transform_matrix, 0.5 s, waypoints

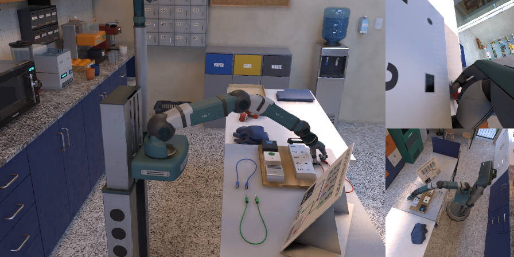R 764 336 4, 27 -21 -94, 64 77 1, 15, tips 17 25 106, 17 68 107, 6 44 74. Base. Camera 380 -1381 855, -13 92 -38, 99 14 1
matrix: -0.717 0.642 0.274 0.764 0.606 0.767 -0.211 0.336 -0.345 0.015 -0.938 0.004; gripper: 0.015; thumb: 0.017 0.025 0.106; index: 0.017 0.068 0.107; middle: 0.006 0.044 0.074
base: 0.000 0.000 0.000

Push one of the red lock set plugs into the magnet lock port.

matrix: -0.721 0.641 0.263 0.763 0.602 0.768 -0.219 0.334 -0.342 0.001 -0.940 -0.001; gripper: 0.012; thumb: 0.017 0.026 0.106; index: 0.017 0.060 0.108; middle: 0.006 0.044 0.075
